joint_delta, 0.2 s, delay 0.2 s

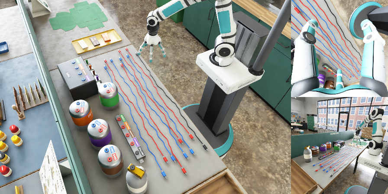R joints 42 11 117 0 52 -132, 392 -302 280, 0 0 -100, 0 100 0, 158, tips 0 -90 147, 85 -28 147, 53 73 147, -53 73 147, -85 -28 147. Torso joints 747. Base. Camera 1008 745 1285, -30 -56 -78, -88 48 0

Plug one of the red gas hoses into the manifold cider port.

R473461516503506615493t500508500i493503500m496494500r504494500l507502500 B500500500
